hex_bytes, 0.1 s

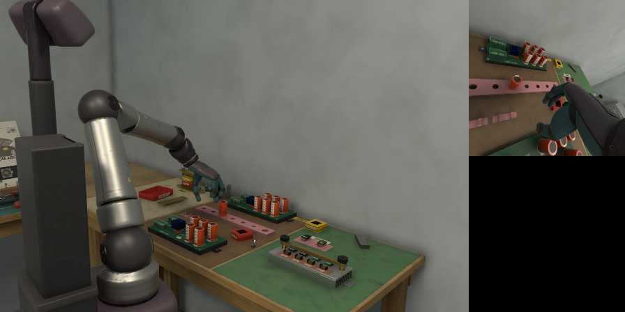R -80 466 1418, 0 100 -1, 99 0 11, 41, tips 15 18 124, 24 75 125, 6 75 125, -10 40 66, -22 40 58. Base. Camera 574, 1 22 98, 100 -2 0

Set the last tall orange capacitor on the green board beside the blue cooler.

91388E80F7F281087A9078008008008008008008008008008008008007FF7FC80C800800800
